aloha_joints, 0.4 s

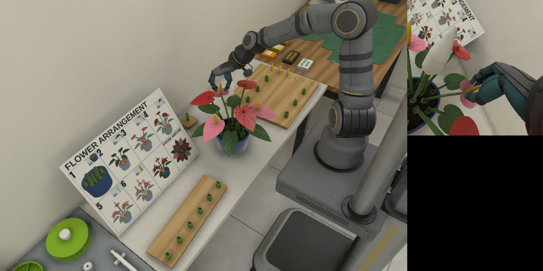R joints 54 19 48 114 24 24 -56, 510 -2 220, 2 4 -100, 90 44 4, 21, tips 12 22 104, 18 55 105, 3 56 105. Torso joints 575. Base. Camera -40 738 980, 45 -51 -74, -79 -60 -7
[0.936, 0.333, 0.837, 1.981, 0.420, 0.414, -0.985, 0.26, 0.012, 0.022, 0.104, 0.018, 0.055, 0.105, 0.003, 0.056, 0.105, 0.575, 0.000, 0.000, 0.000]

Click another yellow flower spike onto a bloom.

[0.949, 0.278, 0.844, 1.951, 0.431, 0.485, -0.961, 0.28, 0.013, 0.022, 0.105, 0.018, 0.057, 0.105, 0.004, 0.057, 0.105, 0.575, 0.000, 0.000, 0.000]
